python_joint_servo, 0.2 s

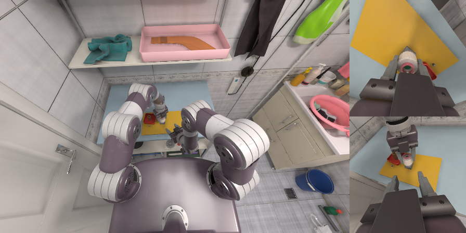R joints -31 23 81 86 0 -69 1, 389 11 964, 73 44 -52, 52 -86 -1, 54. L joints -13 61 27 62 1 30 -135, 513 85 887, 0 0 -100, -54 84 0, 49. Torso joints 858. Base. Camera 12 -2 1719, 53 -1 -85, -2 -100 0
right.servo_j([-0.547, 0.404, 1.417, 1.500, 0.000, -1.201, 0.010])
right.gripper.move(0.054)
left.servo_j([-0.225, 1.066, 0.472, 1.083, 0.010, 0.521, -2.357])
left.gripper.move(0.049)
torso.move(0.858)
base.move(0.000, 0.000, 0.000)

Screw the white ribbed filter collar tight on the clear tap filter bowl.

left.servo_j([-0.225, 1.069, 0.471, 1.080, 0.009, 0.523, -2.381])
left.gripper.move(0.067)
